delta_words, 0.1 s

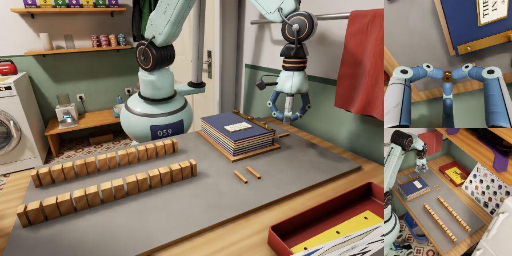R 266 256 612, 0 100 0, 38 0 92, 15, tips 0 -16 131, 13 7 131, -13 7 131. Base. Camera 363, -2 40 92, 100 4 0

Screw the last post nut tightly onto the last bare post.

R left 17 away 13 ccw 26 close 15t500503498i495497497m505498497 B500500500
